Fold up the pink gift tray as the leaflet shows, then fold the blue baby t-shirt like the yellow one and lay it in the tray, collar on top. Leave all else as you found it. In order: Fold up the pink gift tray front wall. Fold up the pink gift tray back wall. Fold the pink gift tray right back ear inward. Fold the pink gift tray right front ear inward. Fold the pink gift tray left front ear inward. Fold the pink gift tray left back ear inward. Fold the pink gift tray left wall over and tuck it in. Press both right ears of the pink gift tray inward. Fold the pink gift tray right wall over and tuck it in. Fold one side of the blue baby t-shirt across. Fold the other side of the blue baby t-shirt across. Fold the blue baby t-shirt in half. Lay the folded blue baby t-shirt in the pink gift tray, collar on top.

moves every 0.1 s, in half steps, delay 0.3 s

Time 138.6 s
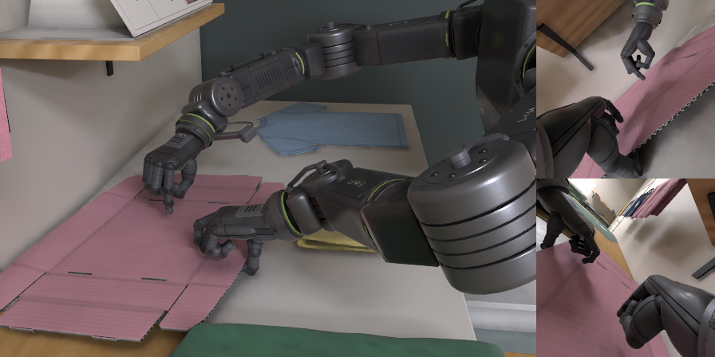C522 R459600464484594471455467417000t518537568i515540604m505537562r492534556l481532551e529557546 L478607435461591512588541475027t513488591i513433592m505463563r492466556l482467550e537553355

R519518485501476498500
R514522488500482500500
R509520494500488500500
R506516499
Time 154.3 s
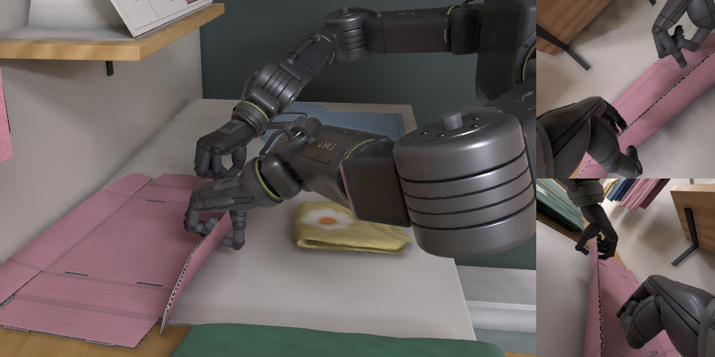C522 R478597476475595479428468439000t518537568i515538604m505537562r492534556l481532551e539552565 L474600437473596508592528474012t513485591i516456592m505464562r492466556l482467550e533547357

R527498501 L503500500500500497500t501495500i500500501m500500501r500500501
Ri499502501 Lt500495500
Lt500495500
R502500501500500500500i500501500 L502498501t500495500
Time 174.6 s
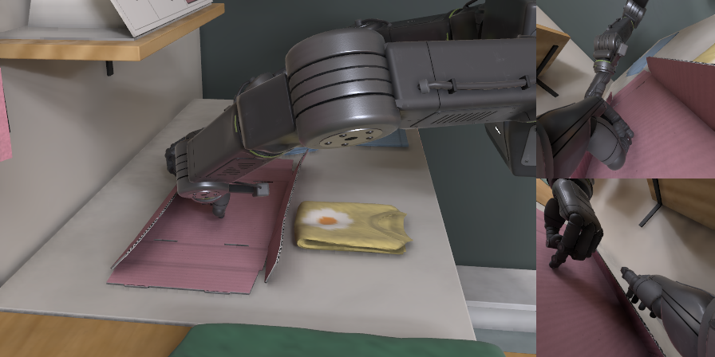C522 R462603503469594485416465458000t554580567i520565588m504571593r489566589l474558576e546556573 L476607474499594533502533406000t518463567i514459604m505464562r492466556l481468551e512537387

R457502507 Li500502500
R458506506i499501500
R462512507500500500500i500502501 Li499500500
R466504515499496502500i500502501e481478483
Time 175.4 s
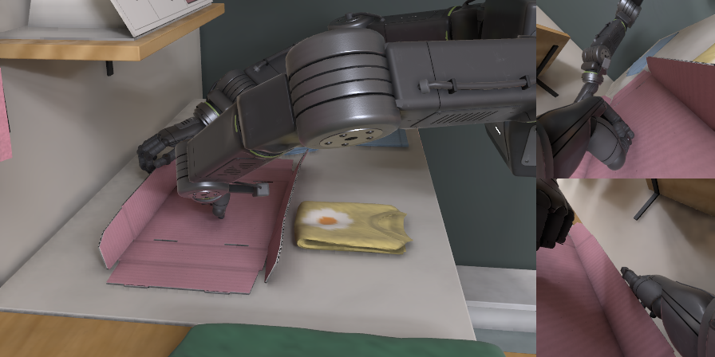C522 R449603505469594484417465457000t554580567i519565588m504571593r489566589l474558576e539551567 L476607474499594533502533406000t518463567i514460605m505464562r492466556l481468551e512537387

R496454568495480506500
R503456572496476505500
R509458574496474505500
R511458578496472505500
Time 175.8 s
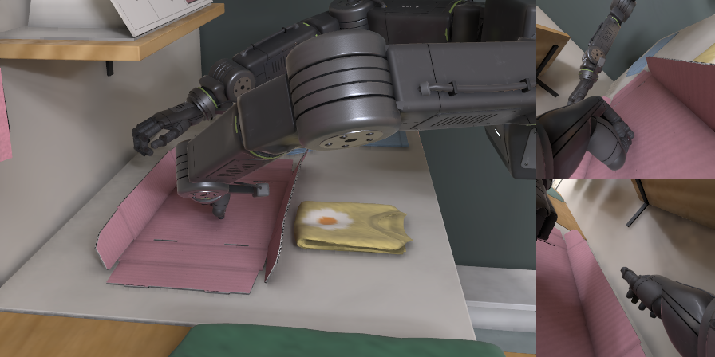C522 R447596515466592478423460451000t554580567i519567588m504571593r489566589l474558576e543546571 L476607474499594533502533406000t518463567i514460605m505464562r492466556l481468551e512537387

R511462581496472505500
R511468578498474503500
R508480556498482503500
hold
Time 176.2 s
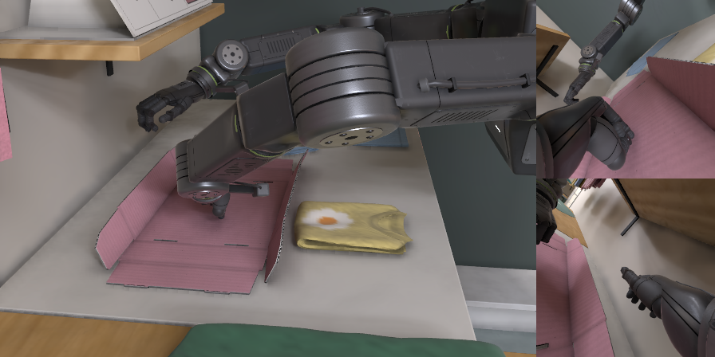C522 R448589527468591472432458441000t554580567i519567588m504571593r489566589l474558576e547554575 L476607474499594533502533406000t518463567i514460605m505464562r492466556l481468551e512537387

hold
hold
hold
hold
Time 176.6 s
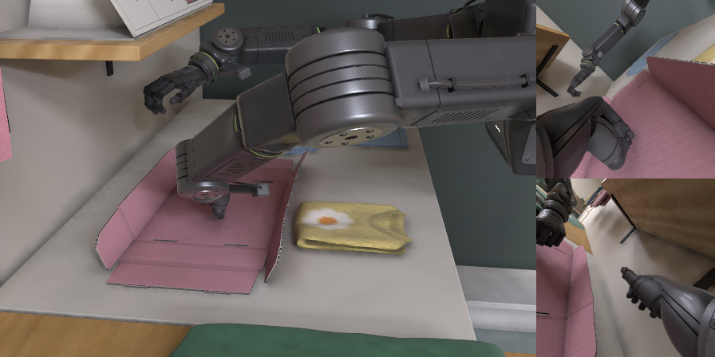C522 R449585536469590468439455435000t554580567i519567588m504571593r489566589l474558576e548555575 L476607474499594533502533406000t518463567i514460605m505464562r492466556l481468551e512537387

hold
hold
R497500500
Li500499500
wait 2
R500500497 Li499498501
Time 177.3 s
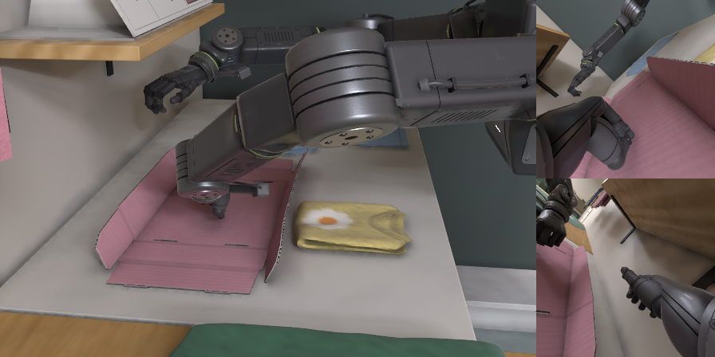C522 R449585536469590468439456435000t554580567i519567588m504571593r489566589l474558576e548555574 L476607474499594533502533406000t518463567i515460604m505464562r492466556l481468551e512537387

hold
hold
Ri501503502m500501501
Rt498502498i501517507m500510505r500503502l500500501
Rt496504497i502537504m500529508r499519507l499508505
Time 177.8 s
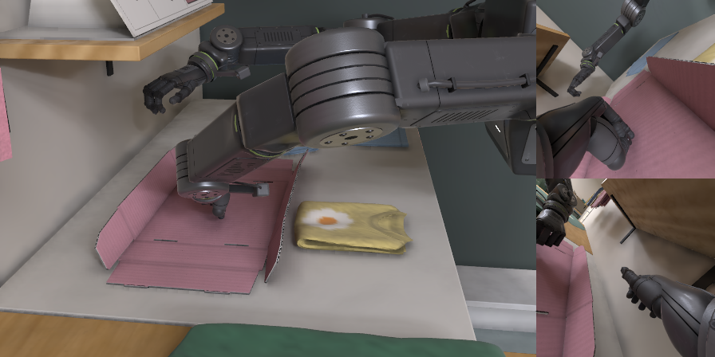C522 R449585536469590468439456435000t554580567i519567588m504571593r489566589l474558576e548555574 L476607474499594533502533406000t518463567i514460605m505464562r492466556l481468551e512537387

Rt495505497i502542496m500546499r498541503l496524507
Rt494505497i502532490m500545488r497545496l494537500
Rt497503498i501518489m500525489r498534489l495532494
Rt497502500i501506495m500510492r499516490l497518492
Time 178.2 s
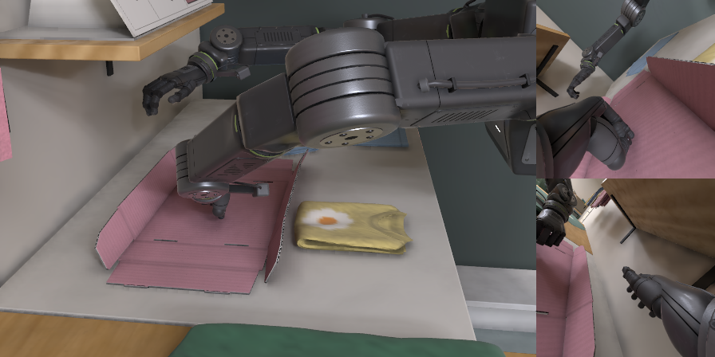C522 R449585536469590468439456435004t551584565i521601594m503599601r488585596l472567582e548555574 L476607474499594533502533406000t518463567i514460605m505464562r492466556l481468551e512537387

Rt499499501i499498502r499507493l499506495
Rt500492506i494478516m500481512r500494505l500501499
Rt496481510i492452523m500441514r502460517l502481510
Rt485470509i494434517m501417487r505424501l509447505
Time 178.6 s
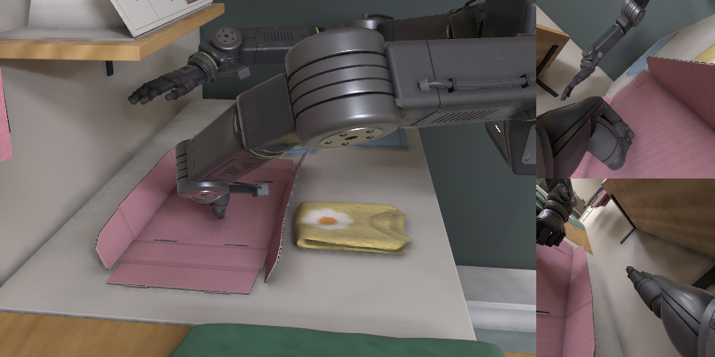C522 R449585536469590468439456435022t548586564i522616586m503625589r485620584l467599576e548555574 L476607474499594533502533406000t518463567i514460605m505464562r492466556l481468551e512537387

Rt472464501i497446506m502434463r506425468l513437482 Li499498501
Rt473464497i500466498m502468463r504455455l511454467
Rt476463496i500486498r502487468
Rt479464493l503498488
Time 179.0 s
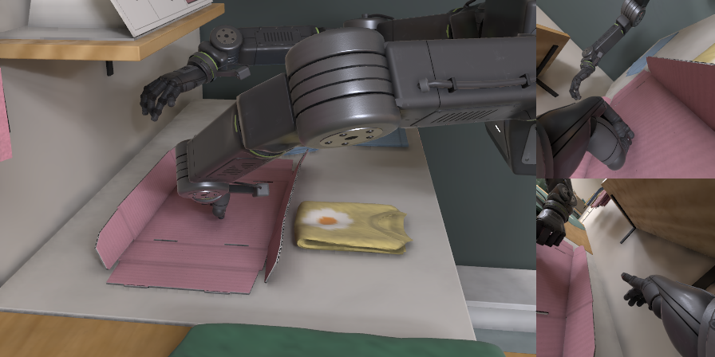C522 R449585536469590468439456435000t544576573i513558608m504544584r490547588l474549582e548555574 L476607474499594533502533406000t518463567i514460605m505464562r492466556l481468551e512537387

Rt480465492i499493498m500499496l501500495 Li500499500
R500502500501500498500t481465492r500500499l500500497
R499504502502500497500t488464488i498496499l500501497
R497506500t494471495i498498499m500500499
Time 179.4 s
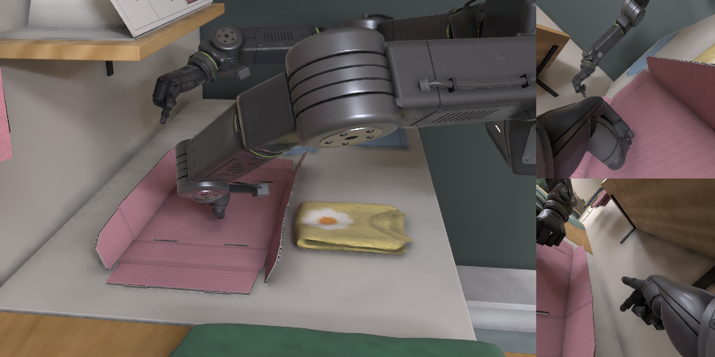C522 R449585536469590468439456435000t535575581i513550607m505537565r492534556l482532553e548555574 L476607474499594533502533406000t518463567i514459605m505464562r492466556l481468551e512536387

R496508499504500495500t496489499l500500499
R496510499505500496500t497494499
R496510502505500496500t499496499i499498499 Li499500500
R496510502505500496500t498497499i499497499
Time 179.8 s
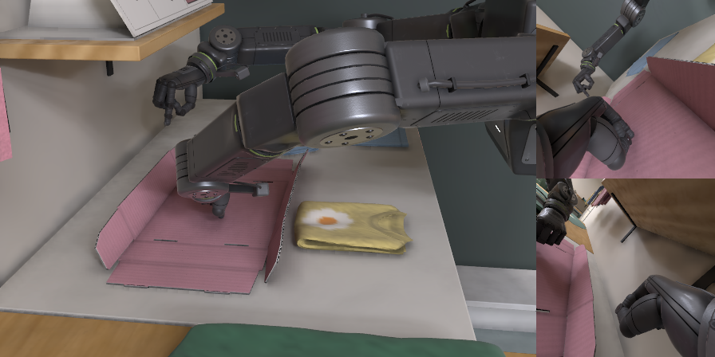C522 R448586536471590469438457434000t523540568i514543605m505536563r492534556l481533550e547555574 L476607474499594533502533406000t518463567i515459604m505464562r492466556l481468551e512536387

R494510501506500495500
R496510499506500495500t498500500i500498499 Li500501500
R496510499506500495500t498500500i499500500
R497510500i499500500 Li500502500
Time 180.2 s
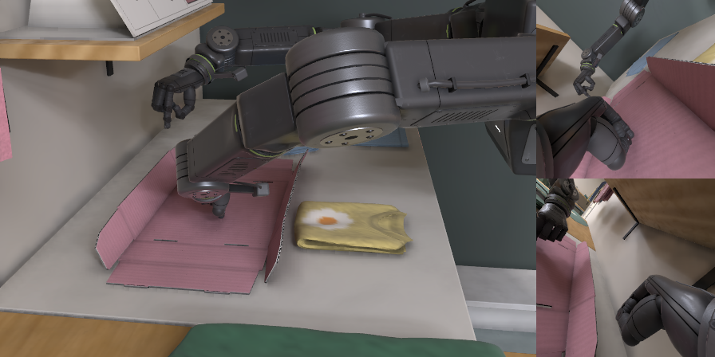C522 R448588537473592472437461433000t521536568i514541605m505536562r492534556l481532550e546555572 L476607474499594533502533406000t518463567i514459604m505464562r492466556l481468551e512536387

R496512502504500495500t498500500 Li499500500
R496510502504500495500t498501500i500499500
R496508499505500496500 Li499499500
R498506499
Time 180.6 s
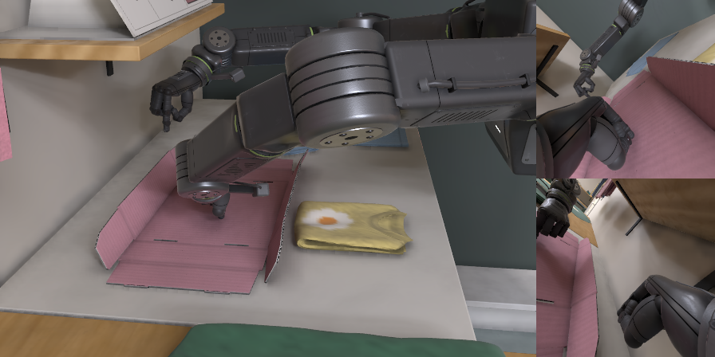C522 R447590537476593474436464432000t519536568i514540605m505536562r492534556l481532550e544554571 L476607474499594533502533406000t518463567i515460604m505464562r492466556l481468551e512537387

hold
R500500500 Li499498501
hold
hold
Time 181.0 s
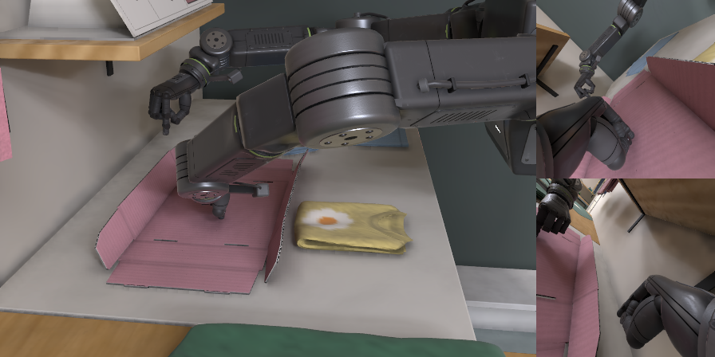C522 R446591537477594476436467431000t517537568i514540605m505536562r492534556l481532550e543554570 L476607474499594533502533406000t518463567i515461604m505464562r492466556l481468551e512537387

hold
R502516504
R507532508e503510502
R509544512
R510548513
R510550513
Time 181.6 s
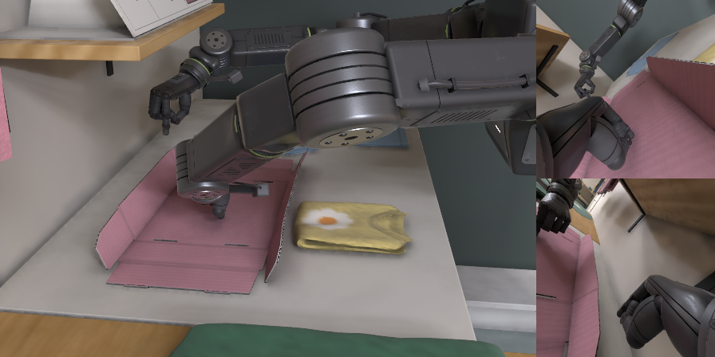C522 R447592537477594476435467431000t517537568i514540605m505536562r492534556l481532550e543555570 L476607474499594533502533406000t518463567i514460605m505464562r492466556l481468551e512537387

R513546512
R523528510
R532508507
R544494501501498498500
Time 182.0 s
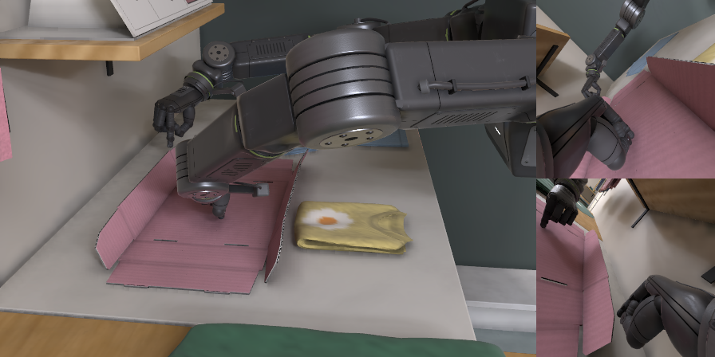C522 R448600540477594476436467431000t517537568i514540605m505536562r492534556l481532550e545558571 L476607474499594533502533406000t518463567i514460605m505464562r492466556l481468551e512537386

R549488495500494497500t501499501
R551482489498490499500
R551480483498488499500
R548480476500488500500e526486525
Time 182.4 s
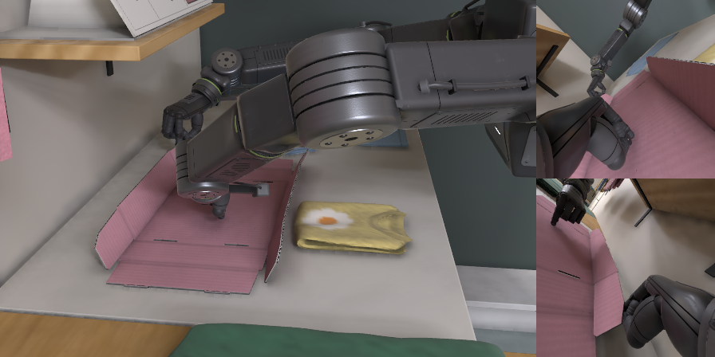C522 R454602541477595477436467431000t517538567i514540605m505536562r492534556l481532550e550558576 L476607474499594533502533406000t518463567i514460605m505464562r492466556l481468551e512537386

R545480471500486500500e524482521
R539482465500486500500e516486515
R536484459498486499500
R530486455498488499500 Li499498501
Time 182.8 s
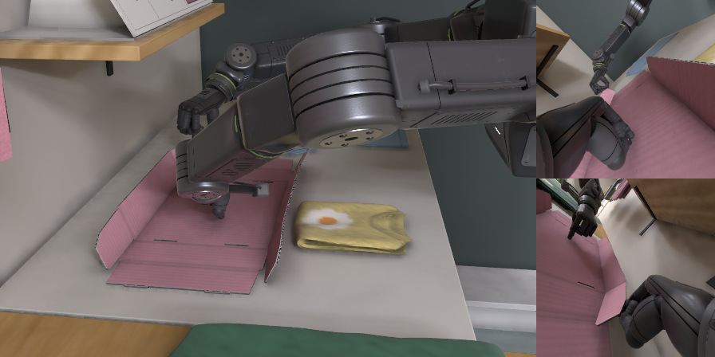C522 R462599538479595475440467427000t518537568i514540605m505536562r492534556l481532550e556556581 L476607474499594533502533406000t518463567i514460605m505464562r492466556l481468551e512537386

R525486451498488499500
R518490446500488500500i500501500
R514492445500486500500
R505494444500488500500
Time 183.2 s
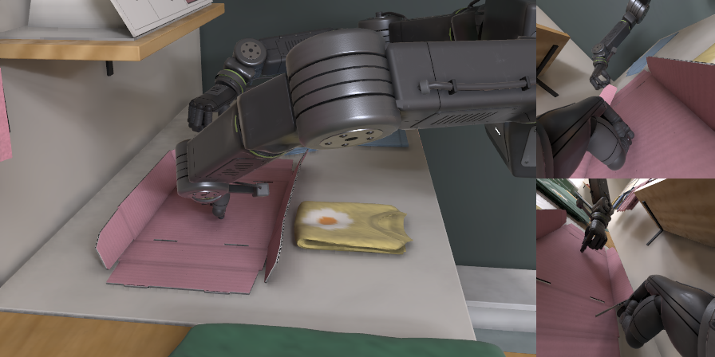C522 R468596531481594473445467423000t518537568i514540605m505536562r492534556l481532550e557555582 L476607474499594533502533406000t518463567i514460605m505464562r492466556l481468551e512537386

R501496443 Li499499500
R492498444500496500500
R488502443 Li499498500
R480504447e463496472 Li499497501
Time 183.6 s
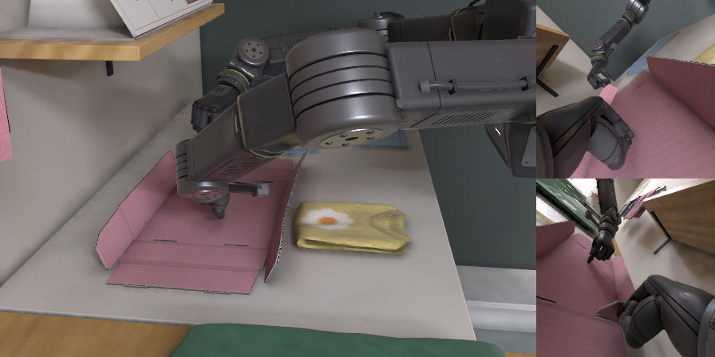C522 R470595522483594472451467419000t518537568i515538604m505536562r492534556l481532550e555555580 L476607474499594533502533406000t518463567i514460605m505464562r492466556l481468551e512537386

R476506449 Li499496501
R471508453 Li499495502
R469510459500500500500 Li499497501
R476506472 Li499497501
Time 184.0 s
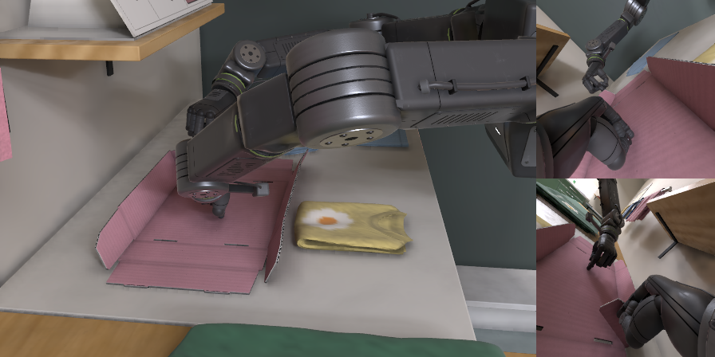C522 R467595513483595472452467419000t518537568i515538604m505536562r492534556l481532550e550555576 L476607474499594533502533406000t518463567i514459605m505464562r492466556l481468551e512537387

R487504485i499503501 Li499499500
hold
Ri499504501
Ri499504501 Li499498501
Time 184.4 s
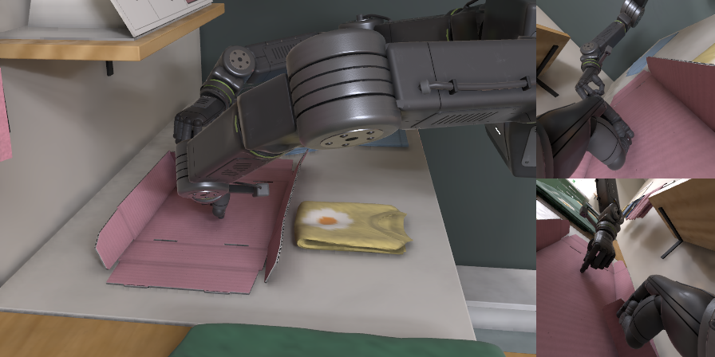C522 R463596507484595472452467418000t518537568i515538604m505536562r492534556l481532550e545555572 L476607474499594533502533406000t518463567i514459605m505464562r492466556l481468551e512537386

Li499497501
R505498506i499504501 Li499498501
R515494517i499505501 Li500501500
R526492532
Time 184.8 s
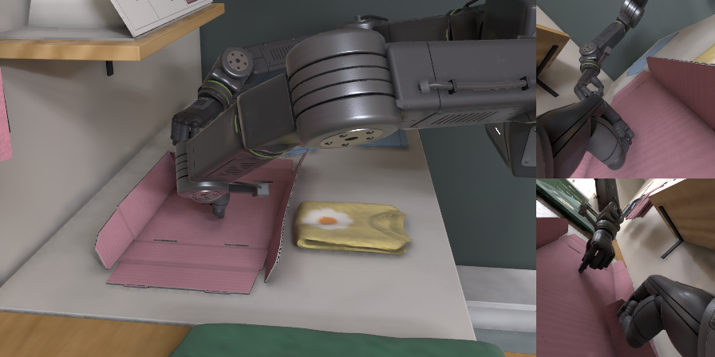C522 R463596506483595472452467419000t518537568i515539604m505536562r492534556l481532550e545556572 L476607474499594533502533406000t518463567i514459605m505464562r492466556l481468551e512537386

R534490548i499505501
R534492561i500502501
R528494569i500501500
R517500573e535498527
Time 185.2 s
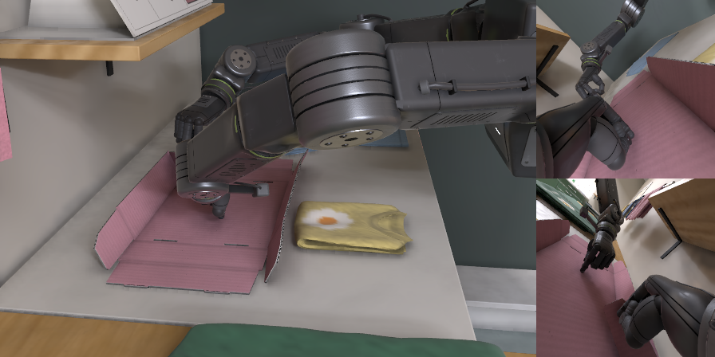C522 R466595511483594472452467419000t518537568i514540605m505536562r492534556l481532550e549555576 L476607474499594533502533406000t518463567i514460605m505464562r492466556l481468551e512537387

R503504578i500499500
R510504573
R533498565
R558492549
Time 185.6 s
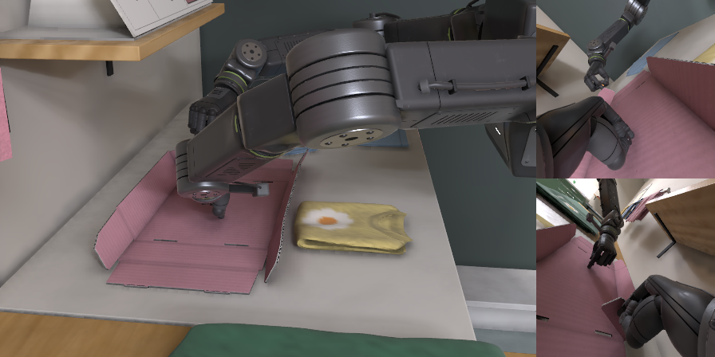C522 R470594521483594472452467419000t518537568i515541605m505536562r492534556l481532550e555555581 L476607474499594533502533406000t518463567i514460605m505464562r492466556l481468551e512537387

R574488531
R581488516
R585490504
R587490498
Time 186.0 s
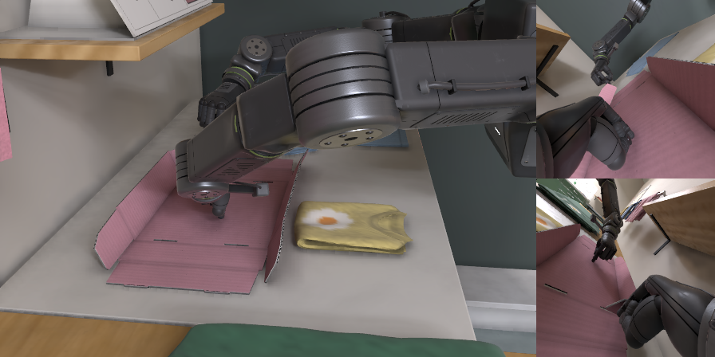C522 R477594532483594472452467419000t518537568i514540605m505536562r492534556l481532550e564554586 L476607474499594533502533406000t518463567i514460605m505464562r492466556l481468551e512537386

R590492493e574476529
R592492492
R593494490
R594496489
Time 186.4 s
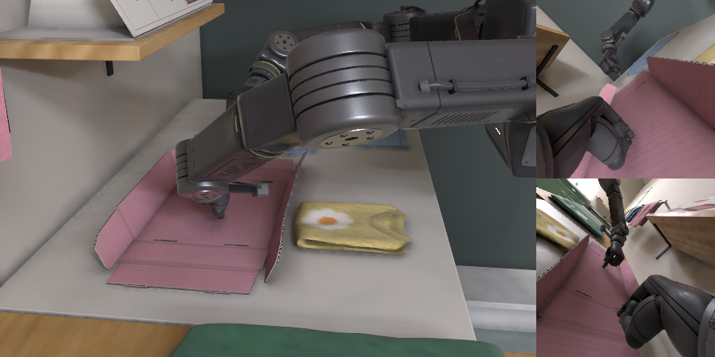C522 R491592533482594472452467419000t518537568i514540605m505536562r492534556l481532550e576552592 L476607474499594533502533406000t518463567i514460605m505464562r492466556l481468551e512537387

R595502487
R592510485 Li500499500
R585520484
R565538481
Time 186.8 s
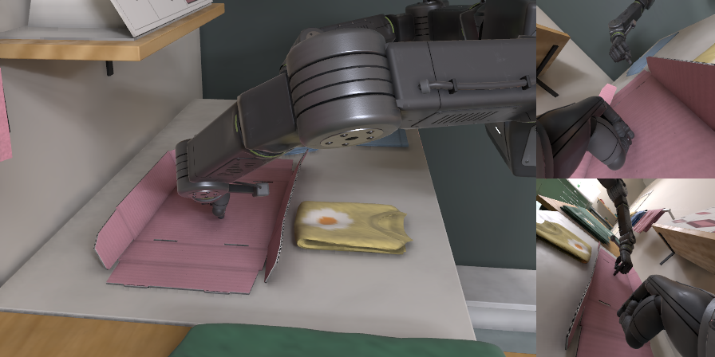C522 R507592532482595472452467419000t518537568i514540605m505536562r492534556l481532550e589548595 L476607474499594533502533406000t518463567i514460605m505464562r492466556l481468551e512537387

R541558479 Li499498501
R513558482 Li499497501
R489536494 Li499498500
R471510505 Li500500499
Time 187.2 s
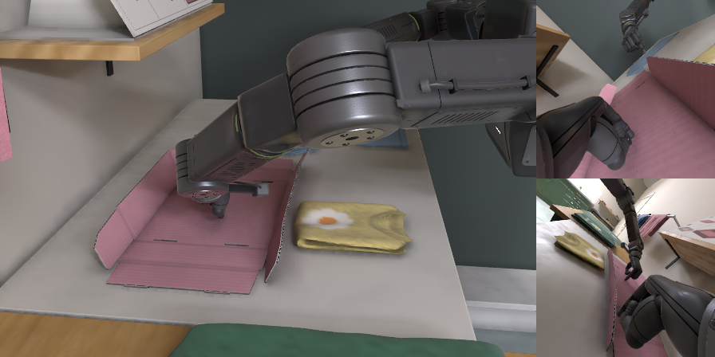C522 R518596530483594472452467419000t518537568i514540605m505536562r492534556l481532550e598546596 L476607474499594533502533406000t518463567i515459604m505464562r492466556l481468551e512537387

R458492513 Li499498500
R452484514 Li500501500
R447482510 Li500502500
R446482504 Li500503499
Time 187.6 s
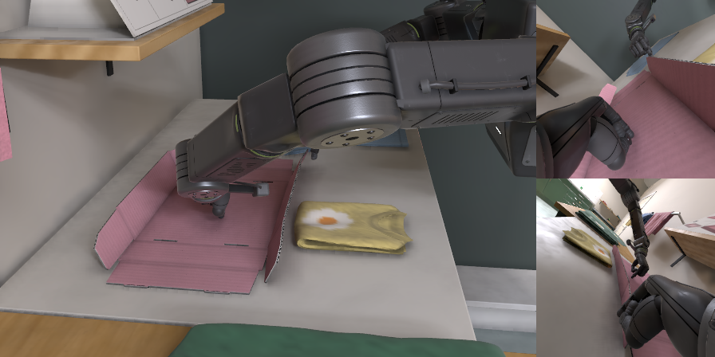C522 R515601529483594472452467419000t518537568i514540605m505536562r492534556l481532550e594548595 L476607474499594533502533406000t518463567i514459604m505464562r492466556l481468551e512537387

R444482498 Li500504499
R444482490e447504490 Li500502499
R446484482 Li500503499
R449484474 Li501504498
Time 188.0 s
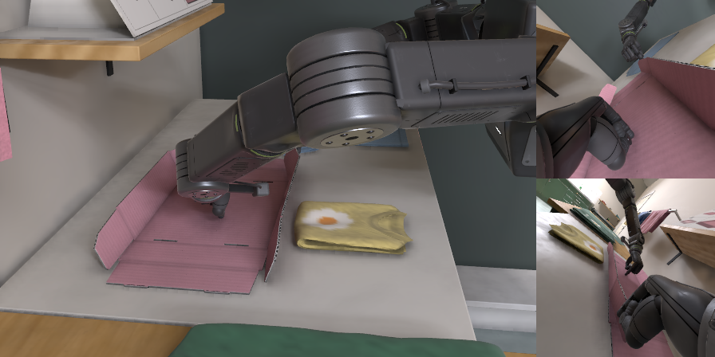C522 R506598531483594472452467419000t518537568i515540604m505536562r492534556l481532550e588550595 L476607475499594533502533406000t518463567i514460604m505464562r492466556l481468551e512537387

R454484465 Li500504498
R459484459 Li501504498
R465486453i500501500
R472490448
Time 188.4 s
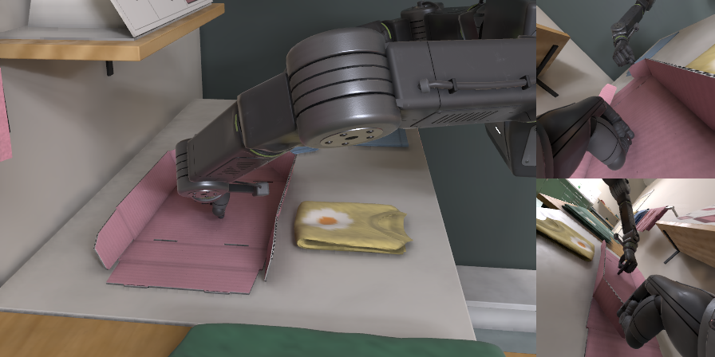C522 R499596528484595472452467419000t518537568i515540604m505536562r492534556l481532550e579551593 L476607475499594533502533406000t518463567i515460604m505464562r492466556l481468551e512537387

R477494445 Li501508497
R482496441i499503501 Li500505498
R490498440i499504502 Li502509496
R497502438
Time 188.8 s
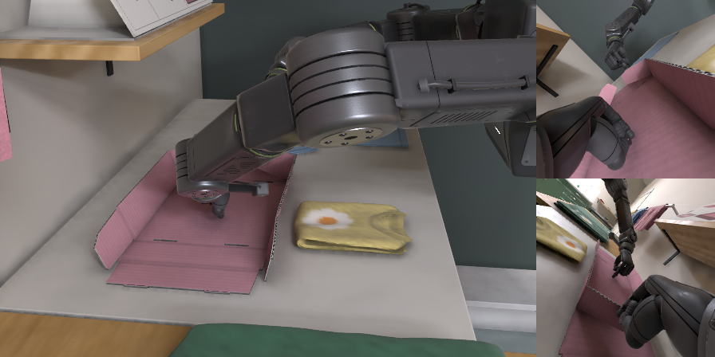C522 R493594521484595472452467418000t518537568i515539604m505536562r492534556l481532550e571552590 L476607475499594533502533406000t518463567i515460604m505464562r492466556l481468551e512537387

R504504438e468494486
R513508440i500499500 Li498509496
R521510443 Li498509496
R518510453i500499500 Li500510495
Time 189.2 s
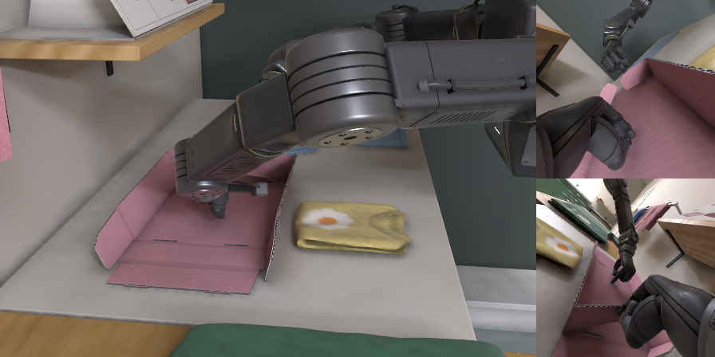C522 R491594511484595472452468419000t518537568i514542605m505536562r492534556l481532550e565552587 L475607475499594533503533406000t518463567i519462604m505464562r492466556l481468551e512537387

R512506471 Li501507496
R499500494
R490494520
R484490541 Li501504498
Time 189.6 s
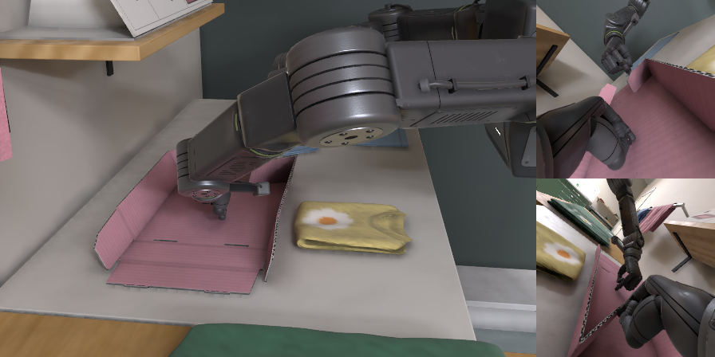C522 R494595502483595472452467419000t518537568i514540605m505536562r492534556l481532550e562551586 L476607475499594533502533406000t518463567i516466602m505464562r492466556l481468551e512537387

R482488559 Li501503498
R490490570
R499494574
R510500576 Li500503498
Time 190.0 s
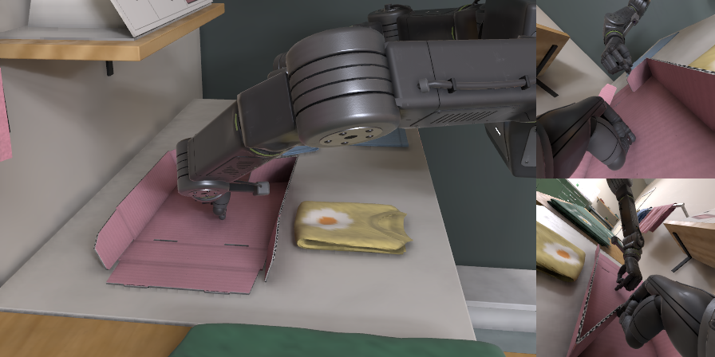C522 R492594507483594472452467419000t518537568i515540604m505536562r492534556l481532550e565551587 L476607475499594533502533406000t518463567i516466602m505464562r492466556l481468551e512537387

R523506575
R527508561
R519506537 Li501504498
hold
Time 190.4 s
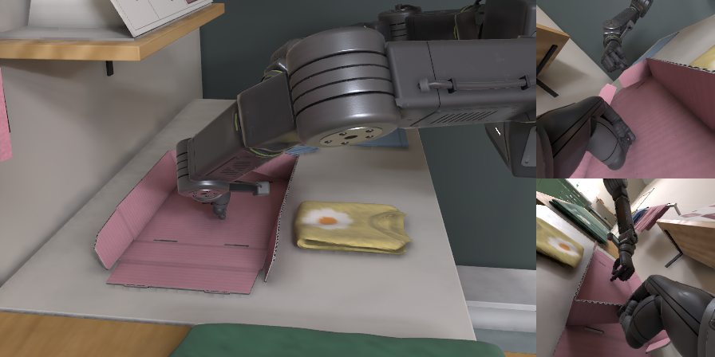C522 R493594520483594472452467419000t518537568i515540604m505536562r492534556l481532550e572552590 L476607475499594533502533406000t518463567i516466601m505464562r492466556l481468551e512537387

Li501505498
hold
Li501506497
R500496497 L498510493
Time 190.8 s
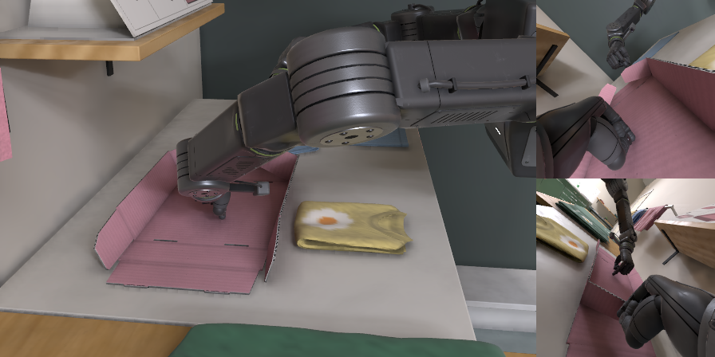C522 R496595525483594472452467419000t518537568i515540604m505536562r492534556l481532550e577552592 L476607475499594533502533406000t518463567i516466601m505464562r492466556l481468551e512537387

R495478496501498498500e491488498 L500496490
R489460494501496498500e487484498 L502478484500498500500i501505497
R483452492503494500500e475482493 L506458479500496500500i501504498
R480454487503492500500 L510442477i498495503
R478466476503492500500 L512444474500494500500i498491505
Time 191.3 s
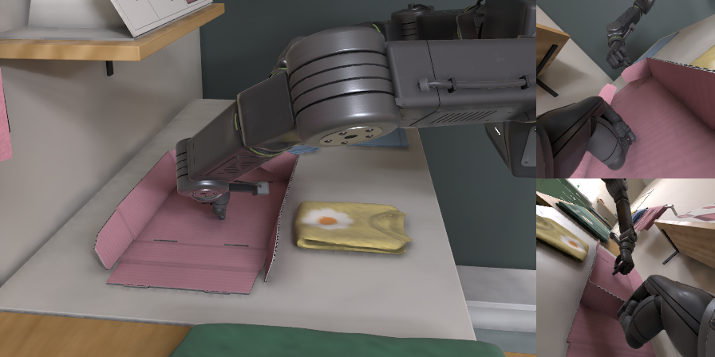C522 R495592525484595472453468418000t518537568i515540604m505536562r492534556l481532550e576551592 L476607474499595533503533406000t518463567i516470599m505464562r492466556l481468551e513536386

R473478459503490500500 L513452470500494500500
R466488439503490500500 L516464459500492500500i499495502
R464492422503488500500 L520472450500492500500
R463494414503488500500 L523476440500490500500
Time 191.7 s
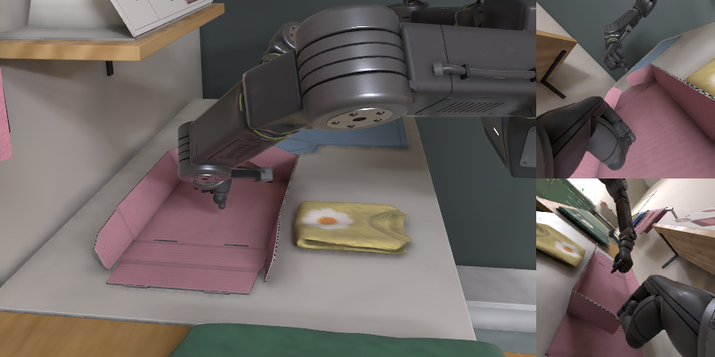C522 R491586523486595473456469416000t518537568i515540604m505536562r492534556l481532550e570549590 L477599470498594533505533406000t518463567i515463603m505464562r492466556l481468551e516529381

R464496412503488500500e424502452 L528478431498490499500
R464506412500490500500e426504449 L531480423498490499500
R463516417502492501500e428506445 L535482418500490500500e559496429
R465530421502492501500e435514443 L537486415500490500500e568508424
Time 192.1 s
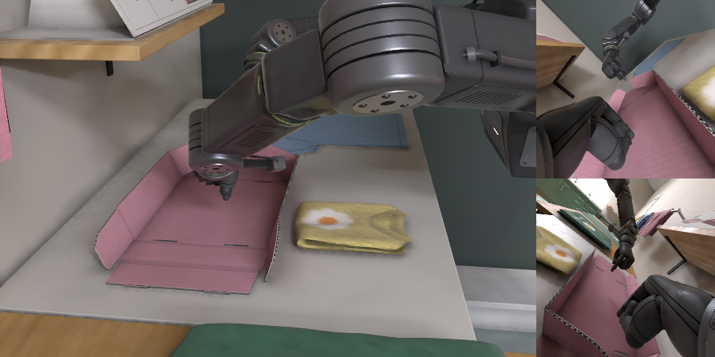C522 R485585511488596473462471412000t518537568i515540604m505536562r492534556l481532550e557550583 L480594462496594533510533406000t518463567i515460604m505464562r492466556l481468551e522524372

R467538425502492501500e441520442 L540488415500490500500e574516423
R472548434502494501500 L545492418498490499500e576522427
R478554446502494501500 L547494425500490497500e576532433
R486556462 L552500434500492497500e577538438
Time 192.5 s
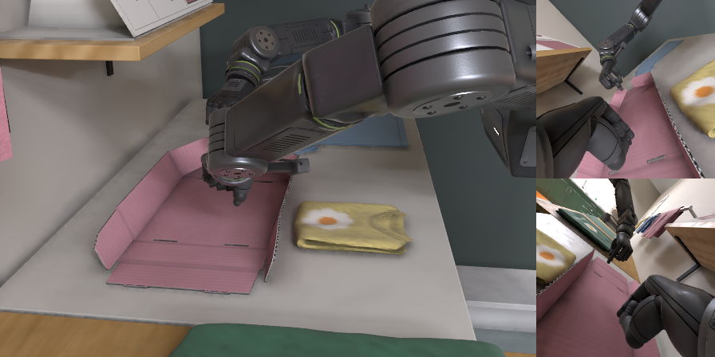C522 R479588497490596473466472410000t518537568i515540604m505536562r492534556l481532550e546551574 L485591448494594532516533407000t518463567i514460604m505464562r492466556l481468551e533524360

R494556475 L556504440e583546440
R499556484 L558510446e578554451
R500554490500500500500 L557518455e576556457
R502544494 L545524471e552546472
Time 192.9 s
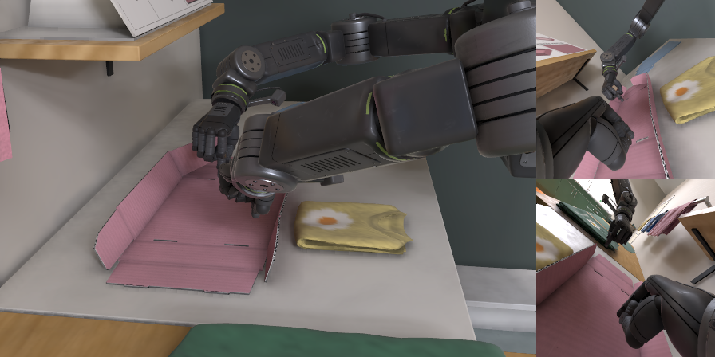C522 R475598488491596474470472409000t518537568i515540604m505536562r492534556l481532550e541556567 L494591435492594532522533408000t518463567i514460604m505464562r492466556l481468551e547530348

R501534498 L532532487e525532487
R502522501 L522540501e502516497
R502516501 L510544510e485510503
L493532510e474506508
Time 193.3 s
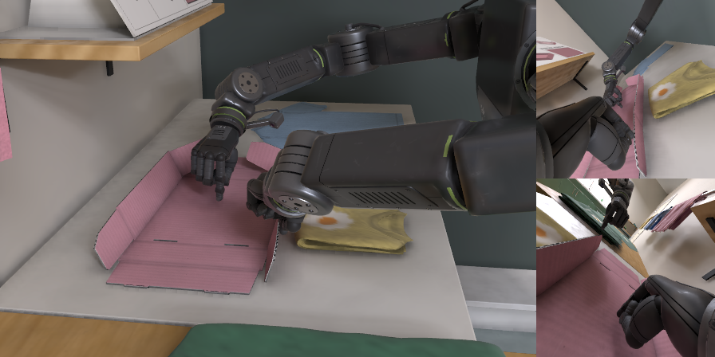C522 R475605486491596474470473409000t518537568i515540604m505536562r492534556l481532550e541560565 L501594429492594532522533408000t518463567i514460604m505464562r492466556l481468551e557538343

R502508501 L474514505e473502509
L459500501e469504511
L452492501e472502511
Ri500502501 L446490504e463506515
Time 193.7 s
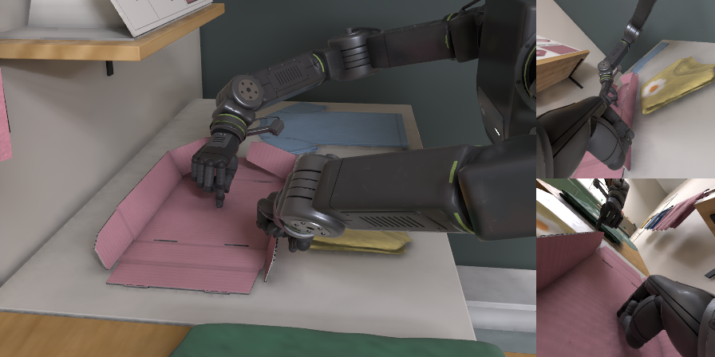C522 R475607486491596474470472409000t518537568i515539604m505536562r492534556l481532550e541561565 L502600430493595532522533408000t518463567i514460604m505464562r492466556l481468551e554539344

L446490509499498502500e463500519
L447490517
L449490524i500499500
L451488531
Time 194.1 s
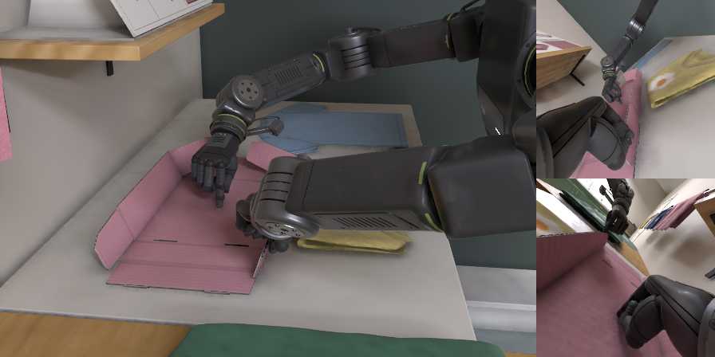C522 R475607486491596474469472409000t518537568i515540604m505536562r492534556l481532550e541561565 L494599430493595532522532408000t518463567i514460604m505464562r492466556l481468551e548540347

L455490536
L462490544
Ri499502501 L470490550
L478490556
